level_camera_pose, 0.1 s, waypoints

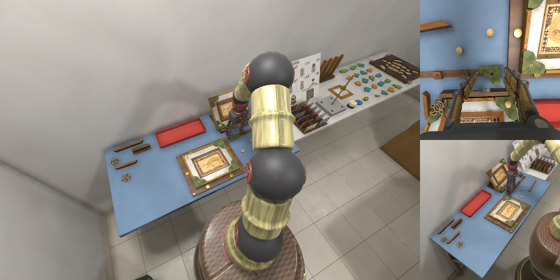R 148 843 655, 0 100 0, -90 0 -44, 70. Base. Camera 899, 0 81 58, 100 0 0
R537711414500600500410500456070 B500500500

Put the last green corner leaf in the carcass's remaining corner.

R537717414500600499410500456070
